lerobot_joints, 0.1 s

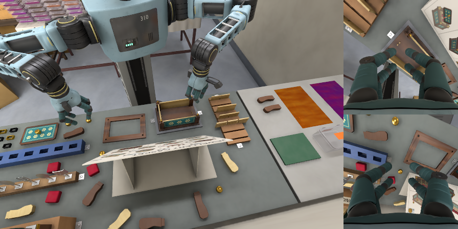R joints 94 98 -85 137 97 -97 -50, 313 -340 181, 0 0 -100, 0 100 0, 33, tips 19 -25 131, 19 25 131, -19 25 131, -19 -25 131. L joints 102 41 -101 112 -82 83 6, 423 118 154, 0 -1 -100, 45 -89 1, 16, tips 18 16 131, 19 -16 131, -19 -17 131, -19 16 131. Torso joints 673. Base. Camera 786 -194 691, -50 27 -82, 47 88 -1
{"right_j1.pos": 94.4, "right_j2.pos": 97.7, "right_j3.pos": -84.9, "right_j4.pos": 137.3, "right_j5.pos": 96.5, "right_j6.pos": -96.6, "right_j7.pos": -50.3, "right_grip.pos": 30, "right_thumb_x.pos": 18.6, "right_thumb_y.pos": -24.6, "right_thumb_z.pos": 130.9, "right_index_x.pos": 18.6, "right_index_y.pos": 25.0, "right_index_z.pos": 131.0, "right_middle_x.pos": -18.6, "right_middle_y.pos": 24.5, "right_middle_z.pos": 131.3, "right_ring_x.pos": -18.6, "right_ring_y.pos": -24.6, "right_ring_z.pos": 130.9, "left_j1.pos": 102.4, "left_j2.pos": 41.4, "left_j3.pos": -101.1, "left_j4.pos": 112.5, "left_j5.pos": -82.4, "left_j6.pos": 83.1, "left_j7.pos": 6.4, "left_grip.pos": 14, "left_thumb_x.pos": 18.4, "left_thumb_y.pos": 16.1, "left_thumb_z.pos": 130.7, "left_index_x.pos": 18.6, "left_index_y.pos": -16.2, "left_index_z.pos": 131.2, "left_middle_x.pos": -18.6, "left_middle_y.pos": -16.7, "left_middle_z.pos": 131.4, "left_ring_x.pos": -18.6, "left_ring_y.pos": 16.3, "left_ring_z.pos": 131.1, "t1.pos": 672.7, "forward.pos": 0.0, "left.pos": 0.0, "turn_left.pos": 0.0}

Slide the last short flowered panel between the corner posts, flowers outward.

{"right_j1.pos": 94.4, "right_j2.pos": 97.6, "right_j3.pos": -84.9, "right_j4.pos": 137.3, "right_j5.pos": 96.5, "right_j6.pos": -96.6, "right_j7.pos": -50.2, "right_grip.pos": 30, "right_thumb_x.pos": 18.6, "right_thumb_y.pos": -24.9, "right_thumb_z.pos": 131.2, "right_index_x.pos": 18.6, "right_index_y.pos": 25.5, "right_index_z.pos": 130.6, "right_middle_x.pos": -18.6, "right_middle_y.pos": 23.8, "right_middle_z.pos": 130.6, "right_ring_x.pos": -18.6, "right_ring_y.pos": -24.2, "right_ring_z.pos": 130.9, "left_j1.pos": 102.3, "left_j2.pos": 50.9, "left_j3.pos": -103.1, "left_j4.pos": 109.5, "left_j5.pos": -84.1, "left_j6.pos": 84.0, "left_j7.pos": 15.1, "left_grip.pos": 15, "left_thumb_x.pos": 18.3, "left_thumb_y.pos": 16.0, "left_thumb_z.pos": 130.7, "left_index_x.pos": 18.6, "left_index_y.pos": -17.2, "left_index_z.pos": 131.3, "left_middle_x.pos": -18.6, "left_middle_y.pos": -16.6, "left_middle_z.pos": 131.5, "left_ring_x.pos": -18.6, "left_ring_y.pos": 16.2, "left_ring_z.pos": 131.1, "t1.pos": 672.7, "forward.pos": -0.1, "left.pos": 0.0, "turn_left.pos": 0.0}
